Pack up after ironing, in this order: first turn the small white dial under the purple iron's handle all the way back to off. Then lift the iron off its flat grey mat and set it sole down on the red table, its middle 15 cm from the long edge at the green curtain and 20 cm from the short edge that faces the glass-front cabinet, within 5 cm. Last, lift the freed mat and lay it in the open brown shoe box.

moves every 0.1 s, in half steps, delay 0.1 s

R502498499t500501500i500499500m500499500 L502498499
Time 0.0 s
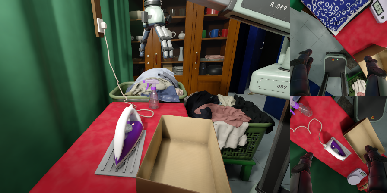C519 R510502390500600500562500421126t500425646i512574647m488574647e533449387 L536521252500600500439500579126t500575645i512426647m488426647e560464260

R497502497500506500500t500512500i500488500m500488500
R492508495500516500500
R482520492500530500500t500511499i500489499m500489499
R474530488500544500500t500507499i500490499m500490499
R466536485500554500500t500506500i500489500m500489500
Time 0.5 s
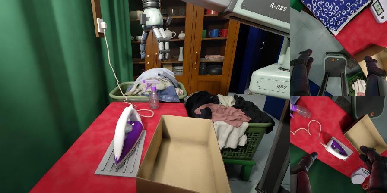C519 R508504389500600500553500415105t500438646i512560647m488560647e532450386 L537521252500600500439500579126t500575645i512426647m488426647e560464260

R464540484500558500500t500506500i500488500m500488500
R464542484500560500500t500506500i500488500m500488500
R464542484501562502500t500507500i500488500m500488500
R463542482501562502500t500508500i500495500m500495500
R461542483501562502500t500509500i500495500m500495500
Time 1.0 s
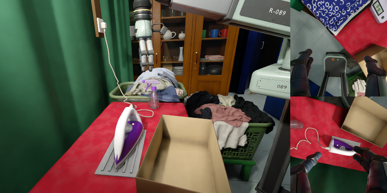C519 R500513386500600500513500401078t500447646i512543647m488543647e525457384 L537521252500600500439500579126t500575645i512426647m488426647e560464260

R461542483500562500500t500509500
R462542484500562500500t500501500i500497500m500497500
R464544484500562500500t500511499i500488499m500488499
R464548484501562502500t500502500i500498500m500498500
R464554484501562502500t500514498i500492499m500492499
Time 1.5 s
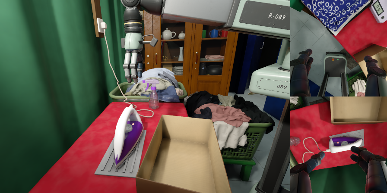C519 R492522383501600500469500405059t500459645i512535646m488535646e518464381 L537521252500600500439500579126t500575645i512426647m488426647e560464260

R464558484501562502500t500499500i500506500m500506500
R466566485498562501500
R466574485498562501500
R469580486500560500500
R470580488501556502500
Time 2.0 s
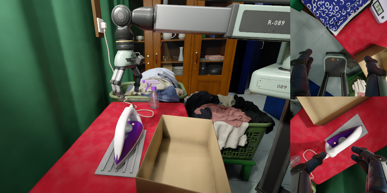C519 R485536380500600500431500428062t500460645i512539646m488539646e510475379 L537521252500600500439500579126t500575645i512426647m488426647e560464260

R475568490501548502500
R482550492501536502500
R491530493500524500500
R497514497
hold
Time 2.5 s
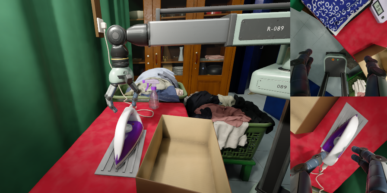C519 R480548378500600500413500451063t500459645i512540646m488540646e505486377 L536521252500600500439500579126t500575645i512426647m488426647e560464260

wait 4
R501496497
R501494497
hold
hold
hold
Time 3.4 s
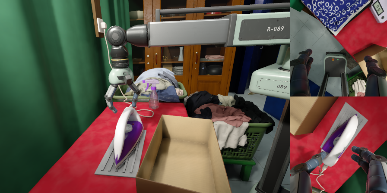C519 R480548378500600500412500452063t500459645i512540646m488540646e505487377 L536521252500600500439500579126t500575645i512426647m488426647e560464260

R502500499
R501508497500498500500
R501522497
R500542496
R501558497500498500500
R501570497
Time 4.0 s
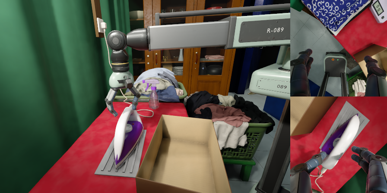C519 R480553378500600500413500451063t500459645i512540646m488540646e505489377 L537521252500600500439500579126t500575645i512426647m488426647e560464260

R502572499
R502564499
R502550499
R502538499
R502526499
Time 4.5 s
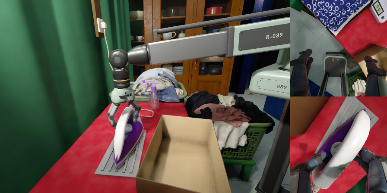C519 R480566377501600500413501450063t500459645i512540646m488540646e505501376 L536521252500600500439500579126t500575645i512426647m488426647e560464260

R500516500
hold
hold
hold
Rt500506500i500494500m500494500
Rt500512500i500488500m500488500
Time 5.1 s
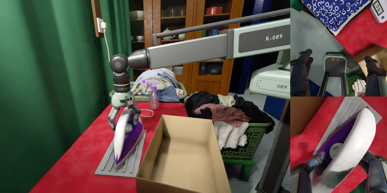C519 R480569378500600500413500450063t500459645i512540646m488540646e505505376 L537521252500600500439500579126t500575645i512426647m488426647e560464260

Rt500512500i500488500m500488500
Rt500512500i500488500m500488500
Rt500502500i500499500m500499500
Rt500504499i500497500m500499500
Rt500508498i500495499m500496499
hold
R501498497t500510497i500492498m500493498
R501498497500512500500
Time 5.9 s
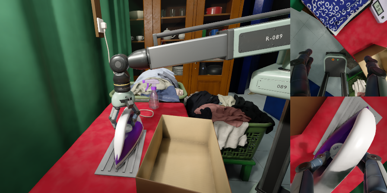C519 R480569378500600500413500450041t500471646i512530647m488529646e505504376 L537521252500600500439500579126t500575645i512426647m488426647e560464260

R501498497500524500500t500509498m500493499
R501498497500544500500
R502498499501558502500
R502498499501570502500
R502498499500576500500
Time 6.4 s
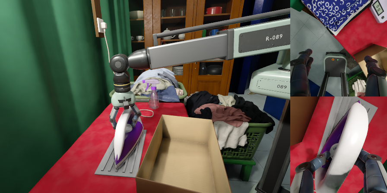C519 R480569377500600500403500474041t500471645i512529646m488528646e505505376 L537521252500600500439500579126t500575645i512426647m488426647e560464260

R500498500500578500500
R500498500500578500500
R500498500500578500500
R500498500500578500500
R500498500500576500500
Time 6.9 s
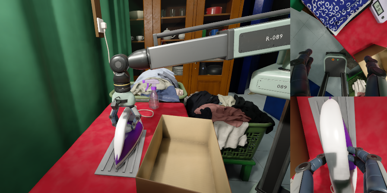C519 R481569377500600500404500529041t500471645i512529646m488528646e505505376 L537521252500600500439500579126t500575645i512426647m488426647e560464260

R500498500501572502500
R500498500501560502500
R500498500501546502500
hold
R499498498500514500500
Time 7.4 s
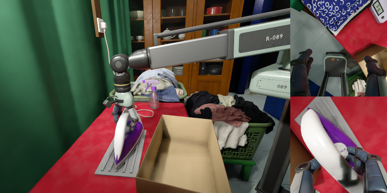C519 R481569377500600500424500565040t500470646i512529646m488527646e505505376 L537521252500600500439500579126t500575645i512426647m488426647e560464260

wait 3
Rt500508498i500495499m500497499
Rt500503500i500498500m500499500
Rt500499500i500501500m500501500
R499496498t500497500i500503500m500503500
Rt500495500i500505500m500505500
Rt500495500i500506500m500507500
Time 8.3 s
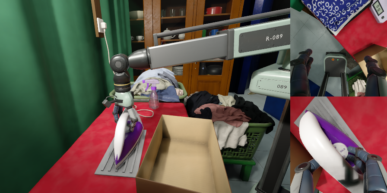C519 R480569377500600500428500570044t500468646i512530646m488529647e505504376 L537521252500600500439500579126t500575645i512426647m488426647e560464260

R500498500i500503500m500505500
hold
hold
R502492499
R502484499501498502500
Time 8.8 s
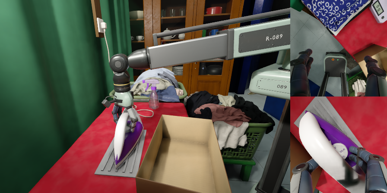C519 R480569377500600500428500570054t500463646i512535646m488535647e505504376 L536521252500600500439500579126t500575645i512426647m488426647e560464260

R503476501500490506500
R503472503502482510500
R504474505504472516500
R504476505505464519500
R504480505507460523500
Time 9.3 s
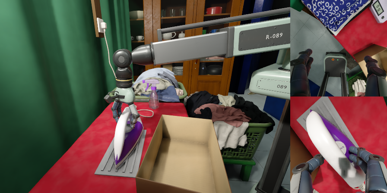C519 R480565378494600501421494562054t500463646i512535646m488535647e508501376 L537521252500600500439500579126t500575645i512426647m488426647e560464260

R504482505509458524500
R505482507510458526500
R505482507512458525500
R505482507514458525500
R504482505515460522500
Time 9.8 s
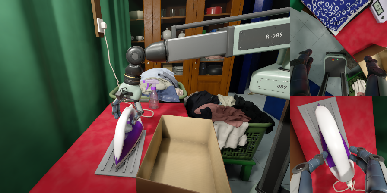C519 R481561379476597503409476535054t500463646i512535646m488535647e519499376 L537521252500600500439500579126t500575645i512426647m488426647e560464260

R504484505514464520500
R503486503513472517500
R503492501509482512500
hold
hold
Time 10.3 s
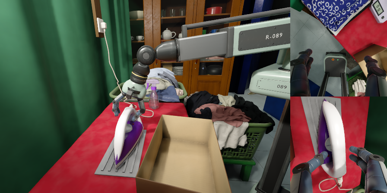C519 R481559380463593505408463512054t500463646i512535646m488535647e528499376 L537521252500600500439500579126t500575645i512426647m488426647e560464260

R500498500
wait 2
Rt500505499i500495500m500495500
hold
Rt500505500m500495500
Rt500505500i500495500m500495500
Rt500504500i500495500m500495500
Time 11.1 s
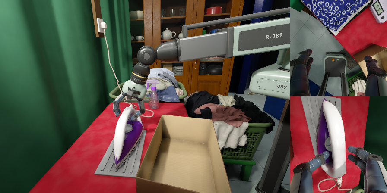C519 R481559380463593505408463512046t500468645i512531646m488531647e528499376 L537521252500600500439500579126t500575645i512426647m488426647e560464260

Rt500505500m500495500
Rt500505500i500495500m500495500
Ri500496500m500495500
Rt500505500i500496500m500495500
Rt500505500i500496500m500495500
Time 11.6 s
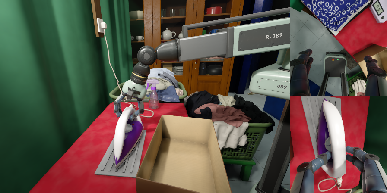C519 R481559380463593505408463512032t500475645i512524646m488524647e528499376 L537521252500600500439500579126t500575645i512426647m488426647e560464260

Ri500496500m500499500
Rt500501500i500500501
Rt500508497i500495498m500493498
Rt500516494i500488496m500486496
Rt500521491i500483494m500482494
R502496499
R502488499t500521492m500483494
R502474499
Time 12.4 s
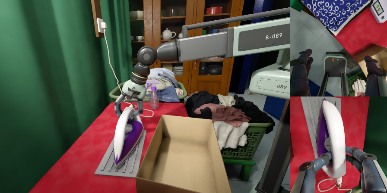C519 R481559380463593505408462512024t500479645i512520646m488520646e528499376 L536521252500600500439500579126t500575645i512426647m488426647e560464260

R501456504
R499438509t500521491
R497420520
R498400533
R492384548
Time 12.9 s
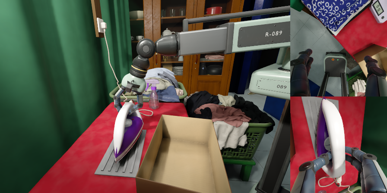C519 R480552382463593505408463512024t500478645i512520646m488520646e528493377 L536521252500600500439500579126t500575645i512426647m488426647e560463260

R491376561
R488378575 L502498499
R486382587
R482388594
R481394597
